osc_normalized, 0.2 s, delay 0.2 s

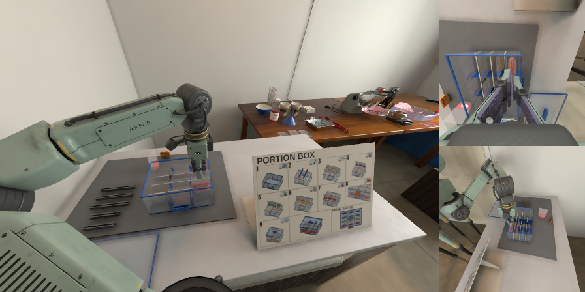R 581 -82 174, 0 2 -100, -98 17 0, 2. Base. Camera 238 -30 541, 75 -27 -60, -34 -94 0

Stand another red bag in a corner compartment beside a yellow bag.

[-0.004, 0.002, -0.113, 0.000, 0.000, 0.000, 0.97, 0.000, 0.000, 0.000]
